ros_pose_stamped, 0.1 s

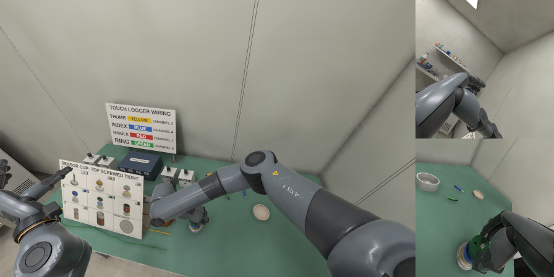R 414 0 82, 0 -2 -100, -29 -96 2, 47, tips 17 7 123, 26 71 125, 6 70 125, -14 43 56. L 429 387 469, 99 12 -3, 10 -92 -38, 96, tips 17 13 122, 29 -106 123, 6 -107 125, -18 -107 121. Base. Camera 134 -11 776, 75 -10 -65, -13 -99 0
right_pose: {position: {x: 0.4135, y: 0.0003, z: 0.0820}, orientation: {x: 0.989, y: -0.146, z: 0.003, w: 0.012}}
right_gripper: {position: 0.0473}
right_thumb: {thumb_x: 0.0168, thumb_y: 0.0068, thumb_z: 0.1234}
right_index: {index_x: 0.0257, index_y: 0.0712, index_z: 0.1252}
right_middle: {middle_x: 0.0056, middle_y: 0.0699, middle_z: 0.1250}
right_ring: {ring_x: -0.0136, ring_y: 0.0433, ring_z: 0.0564}
left_pose: {position: {x: 0.4289, y: 0.3866, z: 0.4690}, orientation: {x: -0.712, y: 0.098, z: -0.672, w: 0.177}}
left_gripper: {position: 0.0960}
left_thumb: {thumb_x: 0.0168, thumb_y: 0.0126, thumb_z: 0.1220}
left_index: {index_x: 0.0291, index_y: -0.1059, index_z: 0.1235}
left_middle: {middle_x: 0.0056, middle_y: -0.1069, middle_z: 0.1246}
left_ring: {ring_x: -0.0180, ring_y: -0.1070, ring_z: 0.1210}
base: {forward: 0.0000, left: 0.0000, turn_left: 0.000}

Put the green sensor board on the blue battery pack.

right_pose: {position: {x: 0.4136, y: 0.0004, z: 0.0769}, orientation: {x: 0.989, y: -0.145, z: 0.003, w: 0.012}}
right_gripper: {position: 0.0328}
right_thumb: {thumb_x: 0.0182, thumb_y: 0.0208, thumb_z: 0.1226}
right_index: {index_x: 0.0252, index_y: 0.0648, index_z: 0.1239}
right_middle: {middle_x: 0.0056, middle_y: 0.0644, middle_z: 0.1232}
right_ring: {ring_x: -0.0135, ring_y: 0.0433, ring_z: 0.0565}
left_pose: {position: {x: 0.4288, y: 0.3865, z: 0.4691}, orientation: {x: -0.712, y: 0.098, z: -0.673, w: 0.176}}
base: {forward: 0.0001, left: 0.0000, turn_left: 0.000}
